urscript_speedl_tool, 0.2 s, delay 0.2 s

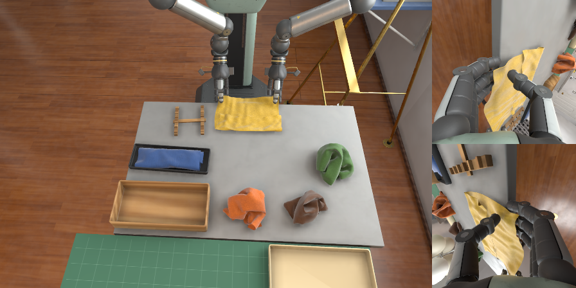R -15 1069 926, 1 74 -67, 4 67 74, 11, tips 0 -15 145, 23 13 147, 0 14 146, -23 15 146. L 218 1068 913, -7 74 -67, -5 -68 -74, 10, tips 0 15 145, 23 -14 146, 0 -13 146, -23 -14 146. Base. Camera 1870, -3 84 54, 100 4 0

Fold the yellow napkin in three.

speedl(in_tool([0.000, 0.008, -0.003, 0.00, 0.00, 0.00]), a=5) # right
rq_move(255) # right
set_thumb([0.000, 0.013, 0.000]) # right
set_index([0.000, -0.013, 0.000]) # right
set_middle([0.000, -0.011, 0.000]) # right
set_ring([0.000, -0.011, 0.000]) # right
speedl(in_tool([0.000, -0.008, -0.002, 0.00, 0.00, 0.00]), a=5) # left
rq_move(255) # left
set_thumb([0.000, -0.013, 0.000]) # left
set_index([0.000, 0.011, 0.000]) # left
set_middle([0.000, 0.016, 0.001]) # left
set_ring([0.000, 0.011, 0.000]) # left
set_base([0.000, 0.000, 0.00])
